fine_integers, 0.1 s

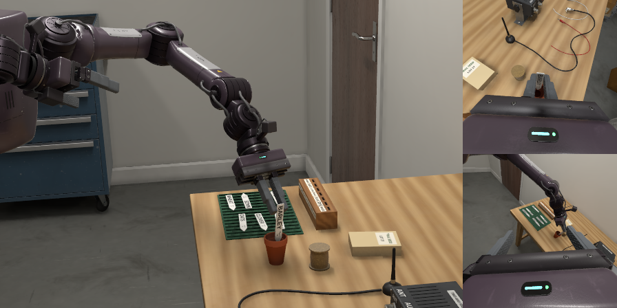R 315 105 395, 18 86 -48, 93 1 37, 110. L 591 328 133, 63 -35 -70, -48 -88 1, 15. Camera 1374 -916 771, -55 77 -33, 82 57 -4
31456,10522,39514,-14752,-18540,-12498,11000,59053,32836,13298,26426,-6632,11138,1500

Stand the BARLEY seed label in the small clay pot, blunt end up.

31448,10530,39517,-14741,-18537,-12515,11000,59143,32740,10673,26439,-6630,11157,43
